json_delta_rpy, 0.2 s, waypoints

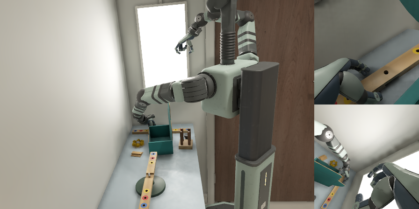R 358 -38 532, 0 0 -100, 85 53 0, 29, tips 13 11 91, 14 68 92, 5 37 62, -8 34 55. L 579 56 24, -30 -28 -91, -69 72 0, 52, tips 12 -7 104, 20 -72 106, 6 -72 105, -9 -34 55. Base. Camera -557 916 720, 74 -58 -34, -64 -76 -8

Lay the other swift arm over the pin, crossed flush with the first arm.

{"right": {"position": {"x": -0.2, "y": 0.1, "z": 0.0}, "rotation": {"roll": -0.1, "pitch": 0.1, "yaw": 0.0}, "thumb": {"thumb_x": 0.0, "thumb_y": -0.1, "thumb_z": 0.0}, "index": {"index_x": 0.0, "index_y": 0.1, "index_z": 0.0}, "middle": {"middle_x": 0.0, "middle_y": 0.0, "middle_z": 0.1}, "ring": {"ring_x": 0.0, "ring_y": 0.1, "ring_z": -0.6}}, "left": {"position": {"x": -2.2, "y": -2.0, "z": -9.0}, "rotation": {"roll": 0.0, "pitch": 0.0, "yaw": -0.2}, "thumb": {"thumb_x": -0.3, "thumb_y": 0.4, "thumb_z": 0.6}, "index": {"index_x": -0.1, "index_y": 0.1, "index_z": 0.0}, "middle": {"middle_x": 0.0, "middle_y": -0.7, "middle_z": 0.0}, "ring": {"ring_x": 0.0, "ring_y": -0.1, "ring_z": -0.6}}, "base": {"forward": -0.1, "left": -0.1, "turn_left": 0.0}}
